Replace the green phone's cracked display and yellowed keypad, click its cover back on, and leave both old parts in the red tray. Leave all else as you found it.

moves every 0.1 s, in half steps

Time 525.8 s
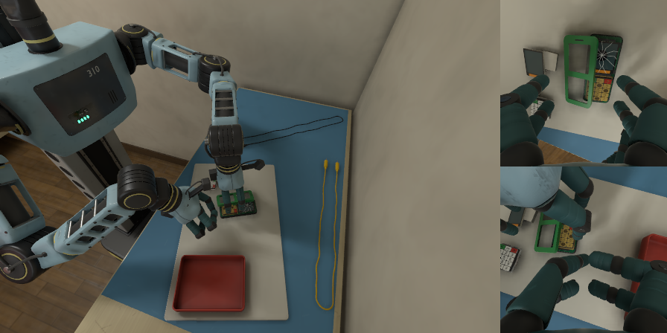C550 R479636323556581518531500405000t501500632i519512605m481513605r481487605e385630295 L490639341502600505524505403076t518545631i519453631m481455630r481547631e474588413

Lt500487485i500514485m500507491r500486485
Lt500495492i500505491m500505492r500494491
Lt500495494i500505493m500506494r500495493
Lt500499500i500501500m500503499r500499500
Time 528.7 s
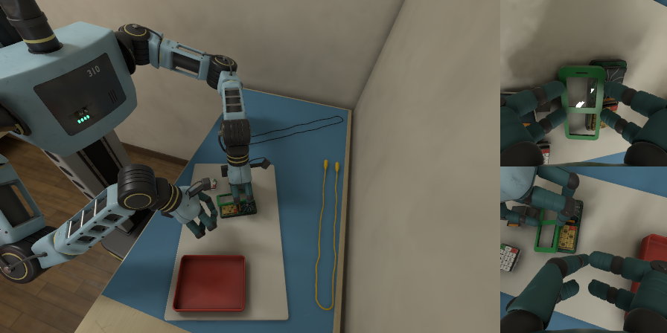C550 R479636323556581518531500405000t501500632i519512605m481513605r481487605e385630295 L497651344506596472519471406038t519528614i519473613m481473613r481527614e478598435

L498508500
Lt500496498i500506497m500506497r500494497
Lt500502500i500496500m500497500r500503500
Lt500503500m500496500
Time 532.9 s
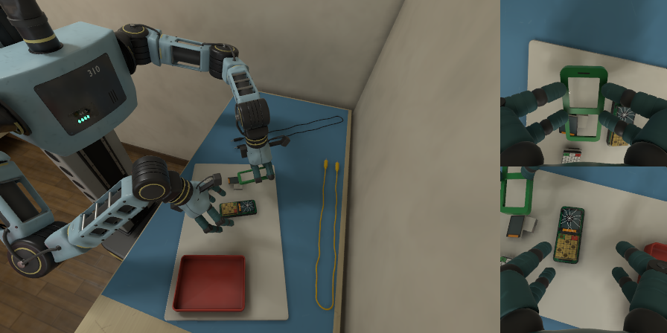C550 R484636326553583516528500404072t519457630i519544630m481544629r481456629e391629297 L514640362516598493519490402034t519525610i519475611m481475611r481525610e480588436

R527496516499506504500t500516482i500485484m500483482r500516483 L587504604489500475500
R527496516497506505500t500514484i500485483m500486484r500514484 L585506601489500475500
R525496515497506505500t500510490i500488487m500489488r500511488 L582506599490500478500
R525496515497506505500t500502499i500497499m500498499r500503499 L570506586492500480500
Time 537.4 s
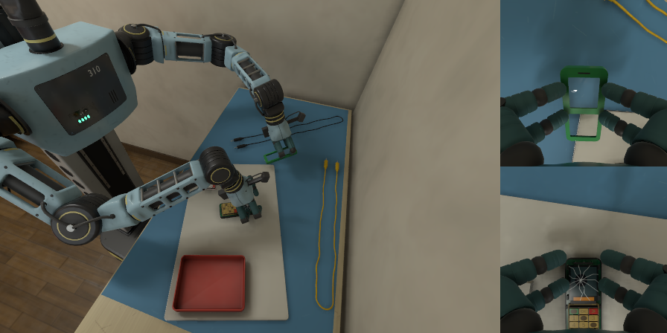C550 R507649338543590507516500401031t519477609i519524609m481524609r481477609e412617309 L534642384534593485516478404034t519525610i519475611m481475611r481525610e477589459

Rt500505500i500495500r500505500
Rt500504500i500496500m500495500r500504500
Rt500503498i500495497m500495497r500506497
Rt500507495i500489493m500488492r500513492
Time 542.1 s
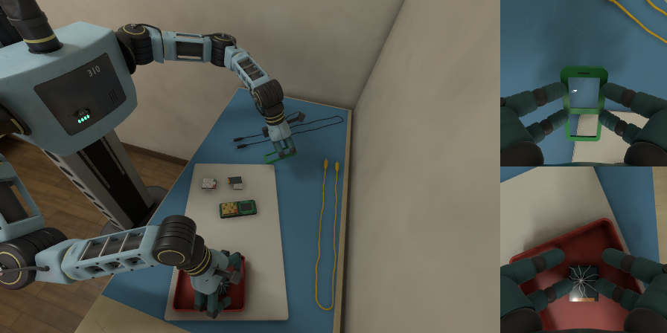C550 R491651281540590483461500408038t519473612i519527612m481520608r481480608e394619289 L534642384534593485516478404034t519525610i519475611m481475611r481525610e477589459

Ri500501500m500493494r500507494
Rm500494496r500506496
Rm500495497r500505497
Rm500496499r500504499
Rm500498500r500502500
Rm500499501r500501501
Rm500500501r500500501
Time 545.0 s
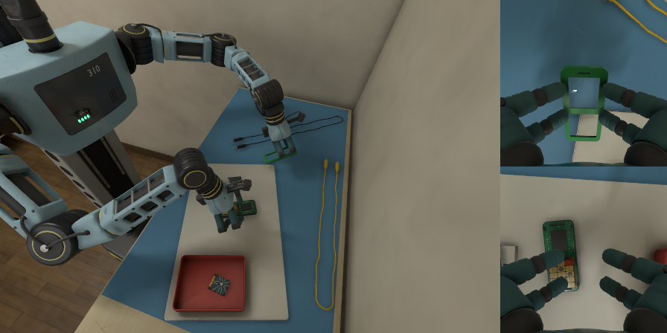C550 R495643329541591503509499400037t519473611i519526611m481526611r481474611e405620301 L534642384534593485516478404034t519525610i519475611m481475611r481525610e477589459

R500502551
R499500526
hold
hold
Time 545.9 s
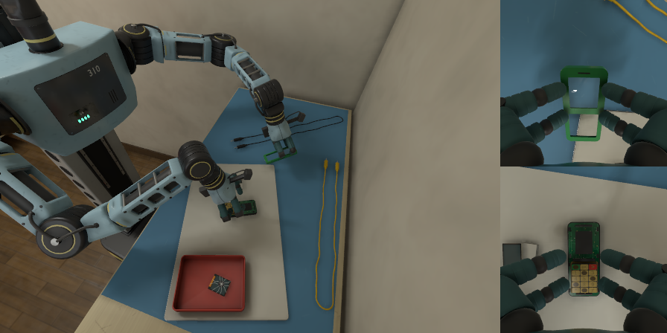C550 R495645336540591506516500401030t519477609i519522609m481522609r481478609e406620303 L534642384534593485516478404034t519525610i519475611m481475611r481525610e477589459

R496530499t500507496i500490494m500490494r500510494 Lt500483491i500526478
R496522499t500498500i500504501m500504501r500496501
R496514497
Rm500507503
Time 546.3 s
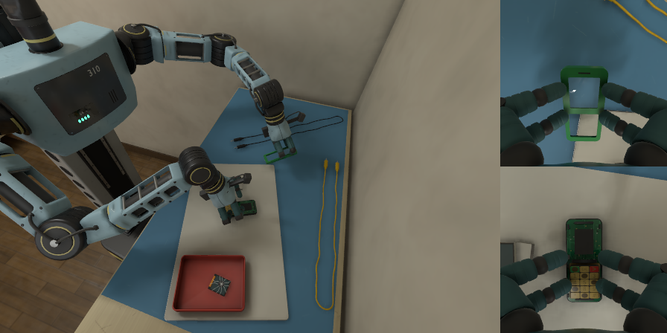C550 R495649336540591507516500401031t519476609i519523609m481522608r481477609e405622303 L534642384534593485516478404034t519526611i519475611m481475611r481526611e477589459

Rt500504501i500496501m500496501r500504501
Rt500505500i500495500m500495500r500505500
Rt500505500i500495500r500505500
Rt500502499i500497499m500498499r500503499
Rt500506496i500491494m500490494r500510494
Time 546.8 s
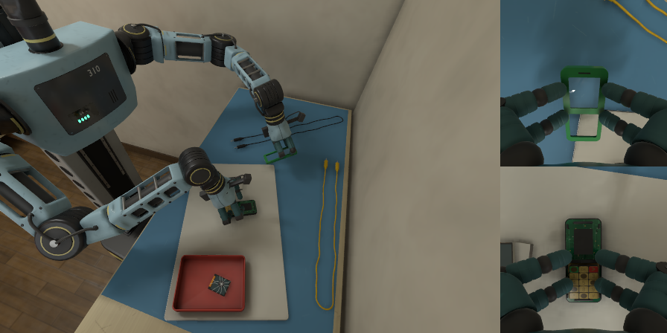C550 R495649336541591507516500401022t519481609i519519609m481520609r481480610e405622303 L534642384534593485516478404034t519526611i519475611m481475611r481526611e477589459

Rt500510493i500485489m500484489r500516489
Rt500510492i500485488m500482486r500518486
Rt500505496i500492495m500483488r500517488
R498498500t500495503i500509508m500496499r500504499
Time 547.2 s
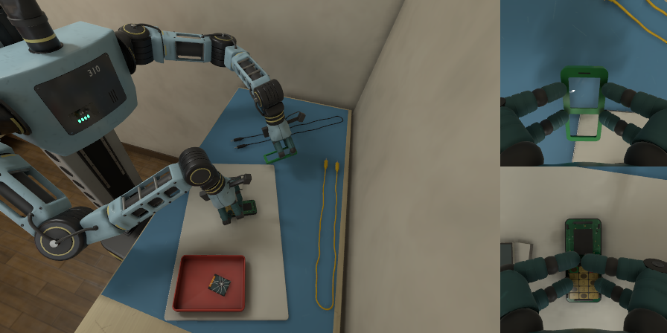C550 R495649336541591507516500401000t519489605i519505600m481520609r481480609e405622303 L534642384534593485516478404034t519526611i519475611m481475611r481526611e477589459

R498490500t500494504m500495500
R498482500r500505500
R498470500m500494499r500506499
R498464502r500507498
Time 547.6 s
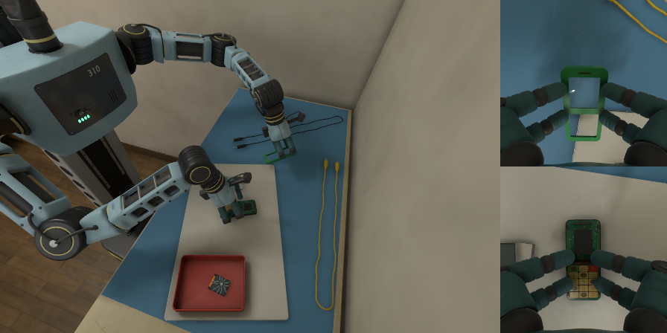C550 R495647336541591507516500401016t519484609i519515608m481520611r481480611e405621303 L534642384534593485516478404034t519526611i519475611m481475611r481526611e477589459

R498470502m500493497r500507497
Rm500493496r500508496
Rm500492495r500508495
Rm500491495
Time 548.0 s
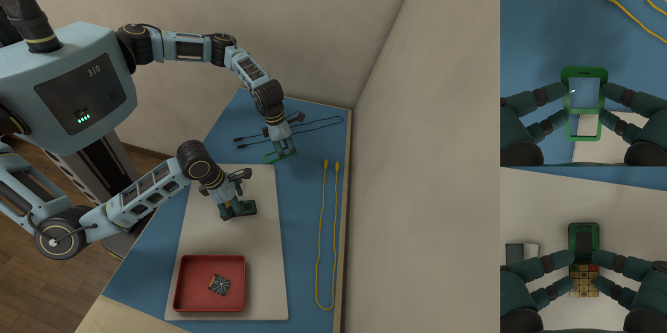C550 R495644336541591507516500401016t519483609i519516609m481520612r481480611e406620303 L534642384534593485516478404034t519526611i519475611m481475611r481526611e477589459

Rm500491494r500509494
Rm500490494
R497498495i500501500m500490493r500510493
R492498482500504500500m500489492
R484494460500512500500r500511493
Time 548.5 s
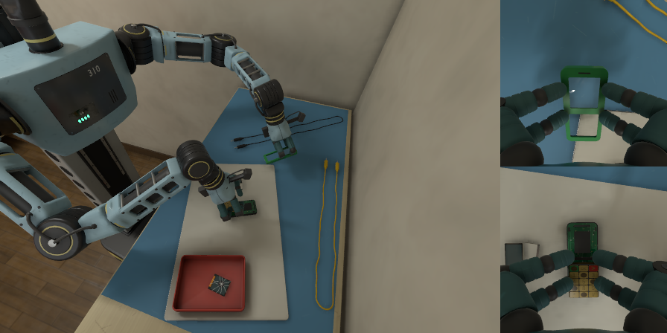C550 R494643335541591506515500401017t519483609i519517609m481520611r481480611e406619303 L534642384534593485516478404034t519526611i519475611m481475611r481526611e477589459

R474492429500522500500m500488492r500511492e473508474 Li500526479m500526478r500473479
R465490403500532500500m500488491r500512491e463510464
R459490381500540500500r500513491e454506456
R455492372500544500500m500487491r500513491e449490438
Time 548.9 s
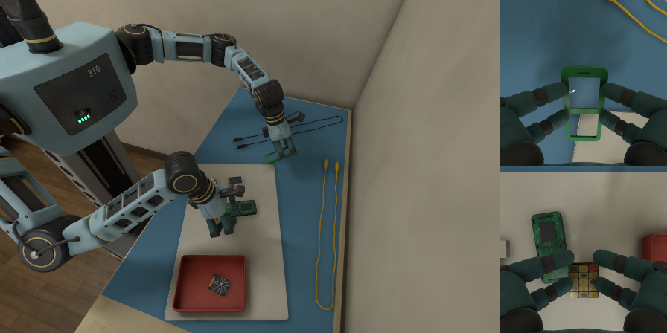C550 R490642320541591500499501400017t519483609i519517609m481520610r481480611e401621297 L534642384534593485516478404034t519526611i519475611m481475611r481526611e477589459

R454492366500542502500m500487490r500514490 L498498500
R453496364500536502500m500486490
R453498362500534502500r500515490
R453502364500532502500m500485489r500515489
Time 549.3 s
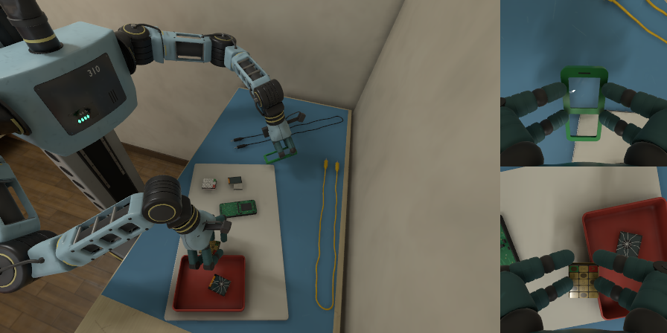C550 R483642300540591492479501402017t519483609i519517609m481520610r481480611e393619288 L534642384534593485516478404034t519526611i519475611m481475611r481526611e477589459

R456508376498530502500r500516489
R463512394498528500500r500516488
R473522425498520500500m500484488r500517488
R482532451r500517487
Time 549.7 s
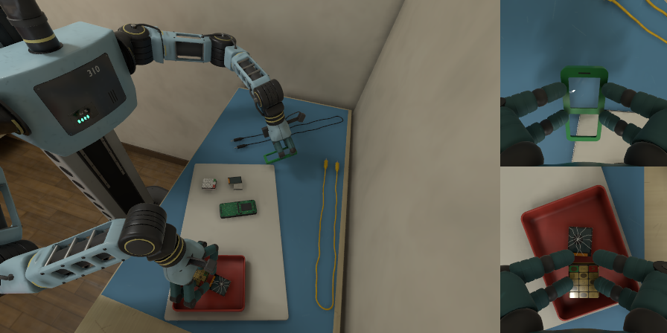C550 R478644284538591487466500406017t519483609i519517609m481520610r481480611e385617282 L534642384534593485516478404034t519526611i519475611m481475611r481526611e477589459

R491538476m500483487e487514503
R496538491t500494500i500506500m500489489r500512488
R496530497t500488503i500512504m500493494r500507493
Rm500495495r500506494
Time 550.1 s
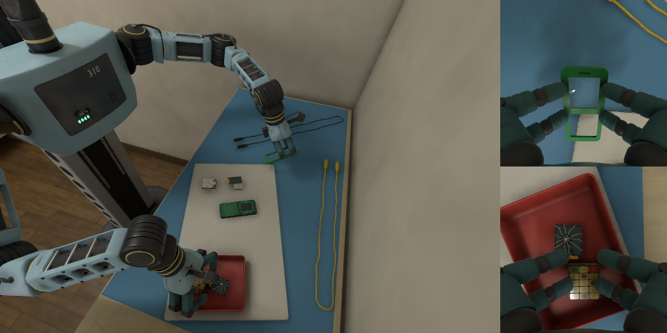C550 R478649282538591486465500406032t519476611i519523611m481520609r481480609e383619283 L534642384534593485516478404034t519526611i519475611m481475611r481526611e477590459

Rm500496497r500504497
Rt500498501i500503501m500497498r500503498
Rm500499499r500501499
Rm500500499r500500501
Rm500502501r500498502
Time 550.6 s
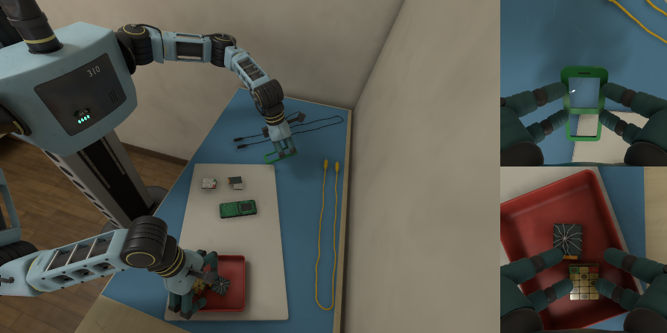C550 R477650282538591486465500406040t519472612i519528613m481520609r481480608e382620283 L534642384534593485516478404034t519526611i519475611m481475611r481526611e477590459

Rm500503502r500496503
Rm500506503r500493503
Rm500506503r500493503
Rm500505502
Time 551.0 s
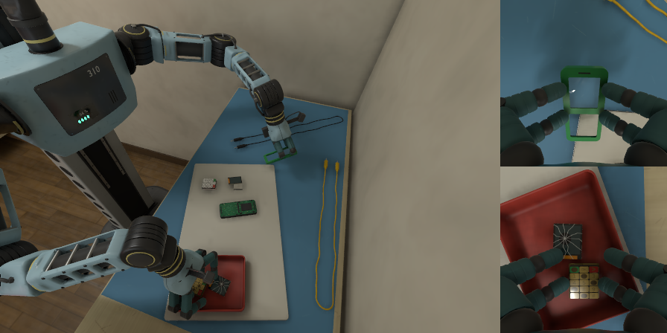C550 R477650282538591486465500406040t519472613i519528613m481525611r481475612e382620283 L534642384534593485516478404034t519526611i519475611m481475611r481526611e477590459

hold
Rm500502501
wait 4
R500498502
hold
hold
hold
R499480504t500502498i500498498m500498498r500502498
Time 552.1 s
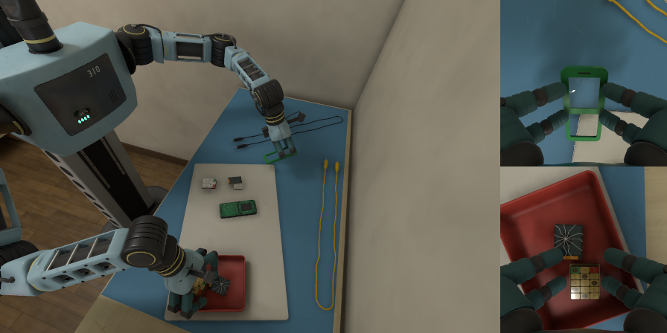C550 R478650282538591486465500406040t519472613i519528613m481528613r481472613e383620283 L534642384534593485516478404034t519526611i519475611m481475611r481526611e477590459

R500462512t500505498i500492497m500492497r500508497
R508454542496492501500t500502498i500498498m500498498r500502498
R517460577492484500500t500506497i500491496m500491496r500509496
R526472612487478501500t500500499i500500499m500500499r500499499
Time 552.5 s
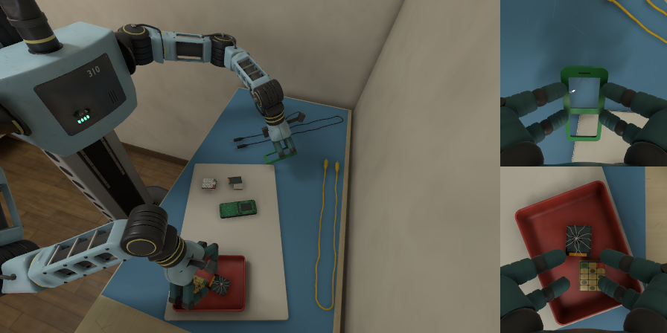C550 R479645286538591485468499405032t519476610i519523610m481523610r481477610e385618283 L534642384534593485516478404034t519526611i519475611m481475611r481526611e477590459

R532482631485474501500t500498500i500503500m500503500r500497500
R533488644485472501500t500497501i500505501m500505501e566490536
R535492646485472501500e572478535
R535494648485474501500e574468536 Li500526480m500526479r500473478
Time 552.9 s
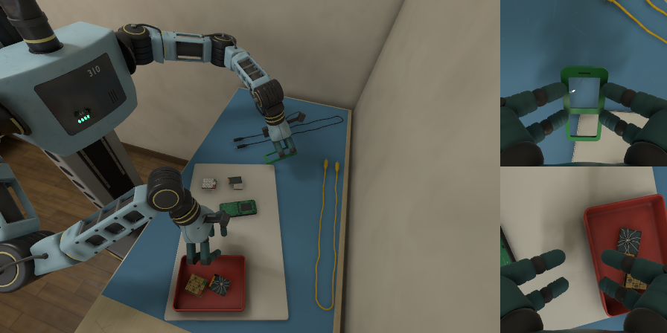C550 R484642307540590484481491402035t519474610i519525610m481525610r481475610e395617288 L534642384534593485516478404034t519526611i519475611m481475611r481526611e477589459

R535498648487476501500e580460539
R533500648488474500500e579466551
R533502648486474499500e578464557
R533502648486472497500e576464567
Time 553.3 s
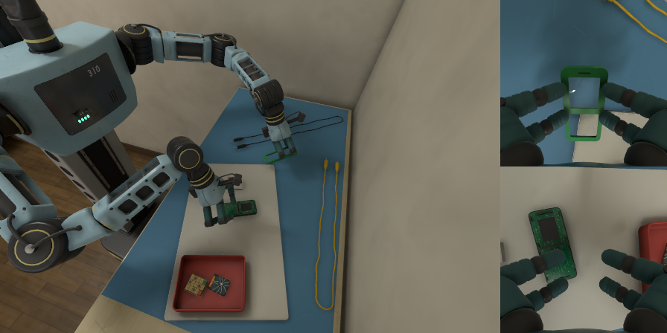C550 R489643329541589482494483402035t519474610i519526610m481526610r481474610e407612295 L534642384534593485516478404034t519526611i519475611m481475611r481526611e477589459

R533502646486472497500
R533504644488474498500
R531504637488476498500e560466586
R525504616490480498500e548468575
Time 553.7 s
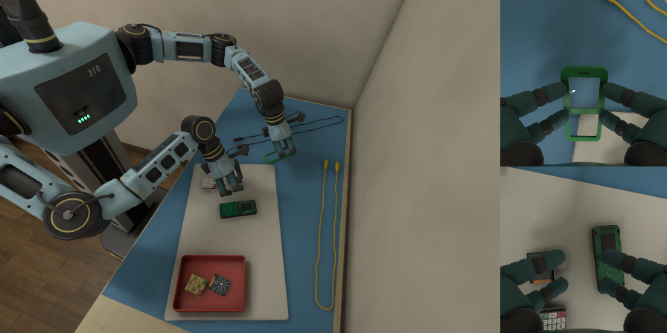C550 R495643351544588481507476403035t519474610i519526610m481526610r481474610e417607308 L534642384534593485516478404034t519526611i519475611m481475611r481526611e477589459

R518502590493484496500
R509500555
hold
R500498510
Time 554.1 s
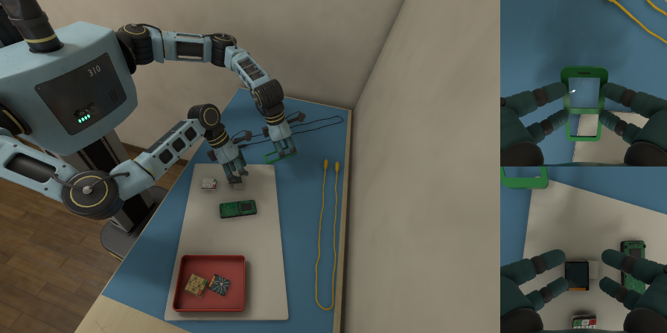C550 R497644363547586481513472405035t519474610i519526610m481526610r481474610e422604315 L534642384534593485516478404034t519526611i519475611m481475611r481526611e477589459

hold
hold
hold
R498508500500498500500t500501499i500498499m500498499r500502499
R498518498t500504498i500494497m500494497r500506497
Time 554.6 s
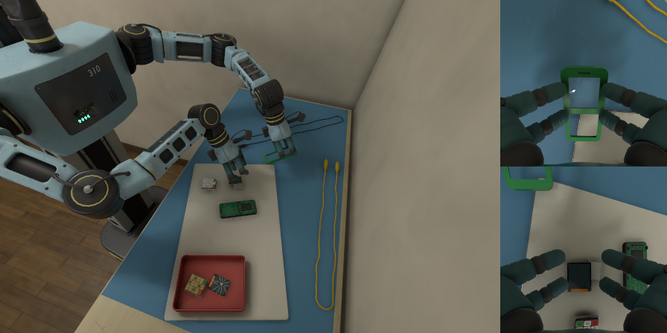C550 R498644363547586482514472405034t519475610i519525609m481525610r481475610e422604315 L534642384534593485516478404034t519526611i519475611m481475611r481526611e477589459

R498526498t500502499i500497499m500497499r500503499
R498530498t500499500i500501500m500501500r500499500
R498530500502498500500t500498501
R496528499
